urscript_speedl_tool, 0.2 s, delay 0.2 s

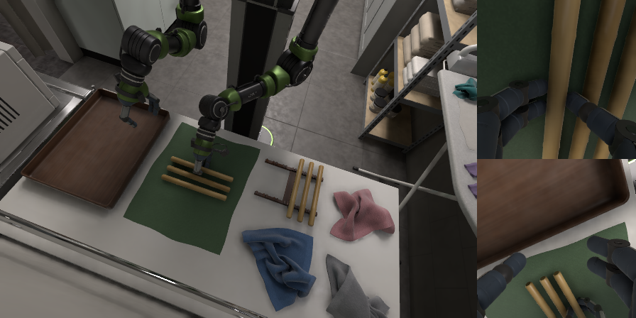R -258 629 494, 0 100 0, 63 0 78, 60, tips 0 -39 145, 12 38 147, -12 38 147. L -63 758 377, -7 98 -20, -31 -21 -93, 15, tips 0 17 145, 12 -16 146, -12 -16 147. Base. Camera 1628, 8 87 48, 100 -9 0

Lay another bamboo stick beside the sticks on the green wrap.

speedl(in_tool([0.000, 0.000, 0.000, 0.00, 0.00, 0.00]), a=5) # right
rq_move(134) # right
set_thumb([0.000, 0.000, 0.000]) # right
set_index([0.000, 0.000, 0.000]) # right
set_middle([0.000, 0.000, 0.000]) # right
speedl(in_tool([0.000, 0.000, 0.000, 0.00, 0.00, 0.00]), a=5) # left
rq_move(209) # left
set_thumb([0.000, 0.007, 0.000]) # left
set_index([0.000, 0.000, 0.000]) # left
set_middle([0.000, -0.006, -0.001]) # left
set_base([0.000, 0.000, 0.00])
